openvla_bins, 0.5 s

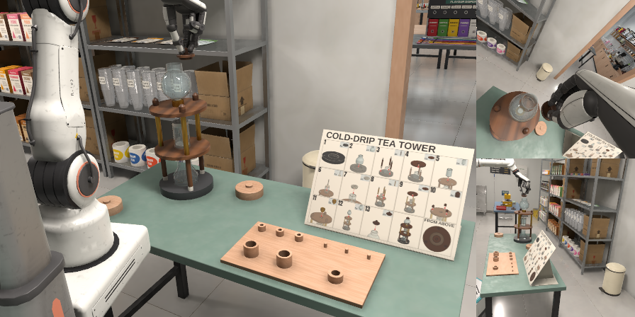R -170 -353 1384, 6 92 39, 56 -36 75, 7, tips 22 53 176, 33 82 178, 9 80 178, -15 61 80, -31 59 72. Camera 731, -5 -92 -39

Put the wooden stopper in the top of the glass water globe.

94 125 161 128 128 128 0 127 128 129 128 128 128 128 128 128 128 128 128 128 128 128
